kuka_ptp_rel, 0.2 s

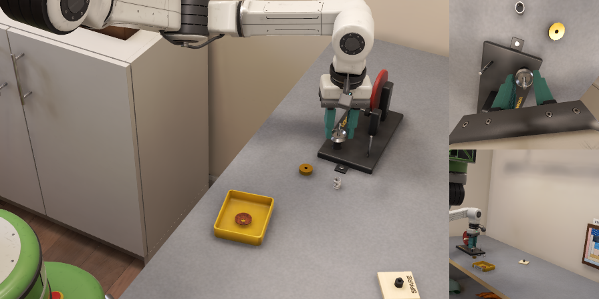R joints 97 -59 -106 77 -56 -97 -102, 737 349 59, 0 0 -100, -92 -39 0, 34. Torso joints 466. Base. Camera 945 -782 914, -29 72 -63, 92 38 1

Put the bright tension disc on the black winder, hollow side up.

GRIP(46.0)
